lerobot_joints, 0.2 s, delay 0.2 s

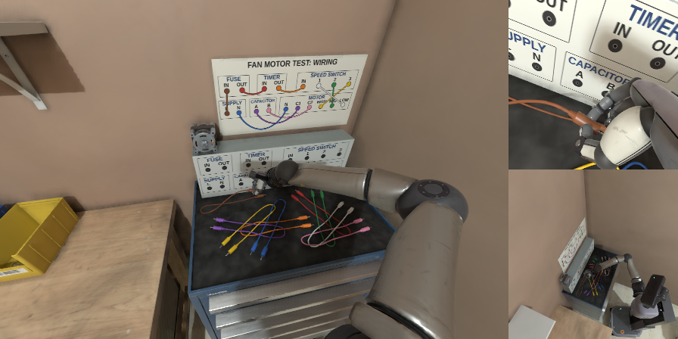R joints 139 70 27 102 81 33 -105, 555 -308 1045, 19 44 -88, 86 -50 -6, 2, tips 15 27 90, 16 46 92, 5 38 53, -9 36 47. Torso joints 844. Base. Head -32 37. Camera 124 -48 1530, 68 -41 -61, -52 -85 0
{"j1.pos": 139.4, "j2.pos": 70.5, "j3.pos": 27.4, "j4.pos": 101.6, "j5.pos": 81.4, "j6.pos": 33.3, "j7.pos": -105.4, "grip.pos": 3, "thumb_x.pos": 15.3, "thumb_y.pos": 27.2, "thumb_z.pos": 90.3, "index_x.pos": 15.5, "index_y.pos": 46.1, "index_z.pos": 92.0, "middle_x.pos": 5.4, "middle_y.pos": 37.7, "middle_z.pos": 53.1, "ring_x.pos": -8.8, "ring_y.pos": 35.6, "ring_z.pos": 47.4, "t1.pos": 844.0, "forward.pos": 0.0, "left.pos": 0.0, "turn_left.pos": 0.0, "pan.pos": -31.6, "tilt.pos": 37.5}

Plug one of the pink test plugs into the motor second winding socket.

{"j1.pos": 142.7, "j2.pos": 58.7, "j3.pos": 32.4, "j4.pos": 108.8, "j5.pos": 79.0, "j6.pos": 47.0, "j7.pos": -68.0, "grip.pos": 0, "thumb_x.pos": 16.2, "thumb_y.pos": 40.5, "thumb_z.pos": 83.1, "index_x.pos": 18.6, "index_y.pos": 33.9, "index_z.pos": 82.9, "middle_x.pos": 5.4, "middle_y.pos": 37.7, "middle_z.pos": 53.0, "ring_x.pos": -8.8, "ring_y.pos": 35.6, "ring_z.pos": 47.3, "t1.pos": 843.9, "forward.pos": -0.1, "left.pos": -0.1, "turn_left.pos": 0.0, "pan.pos": -31.6, "tilt.pos": 37.4}
